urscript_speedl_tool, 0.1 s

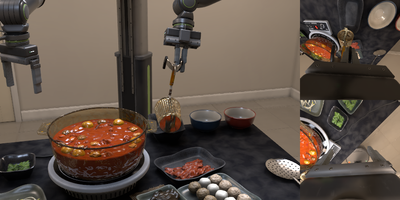R -371 320 992, 0 100 0, -84 0 54, 110. L 91 303 1101, -10 90 -43, 99 15 8, 8. Camera 546, 0 35 94, 100 1 0

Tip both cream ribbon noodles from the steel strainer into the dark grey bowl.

speedl(in_tool([-0.008, 0.000, -0.005, 0.00, 0.00, 0.00]), a=5) # right
rq_move(0) # right
speedl(in_tool([0.116, 0.014, -0.015, 0.09, -0.64, 0.07]), a=5) # left
rq_move(255) # left
